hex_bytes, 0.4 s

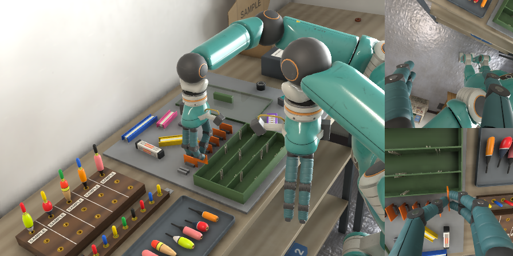R -52 754 993, -1 100 -8, -58 -7 -81, 0, tips 0 -8 145, 12 7 146, -12 7 146. L 135 567 636, 0 100 0, 28 0 96, 126, tips 0 75 145, 12 -74 147, -12 -74 147. Base. Camera 1626, -5 56 83, 100 9 0

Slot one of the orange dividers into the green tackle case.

B327608717FC8BE7EEFFD800800800800800800800800800800800800800800800000800800800800800800800800800800800800
